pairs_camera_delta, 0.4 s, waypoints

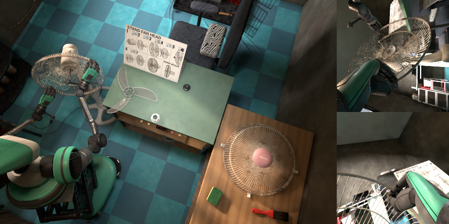R -497 -330 1437, -6 -89 45, 80 -32 -51, 0, tips 16 33 124, 19 47 125, 5 48 123, -12 49 121, -28 51 109. L -849 -167 1642, -6 -87 50, -80 34 50, 0, tips 15 -41 124, 21 -53 125, 5 -58 123, -12 -57 121, -27 -56 108. Base. Camera 2259, 0 -28 -96

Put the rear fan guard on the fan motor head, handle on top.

R: position x=+0 y=-7 z=+1 rotation rx=+0.6 ry=-0.5 rz=+1.0 thumb thumb_x=+8 thumb_y=+32 thumb_z=-15 index index_x=+0 index_y=-11 index_z=-4 middle middle_x=+0 middle_y=-6 middle_z=-3 ring ring_x=+0 ring_y=-2 ring_z=-2 little little_x=+2 little_y=-4 little_z=-2 | L: position x=+0 y=-7 z=+1 rotation rx=-0.2 ry=+0.0 rz=-0.3 thumb thumb_x=+5 thumb_y=-31 thumb_z=-16 index index_x=-1 index_y=+18 index_z=-9 middle middle_x=+0 middle_y=+0 middle_z=+1 ring ring_x=+1 ring_y=+3 ring_z=-1 little little_x=+0 little_y=+0 little_z=+0 | base forward=+0 left=+0 turn_left=+0.0
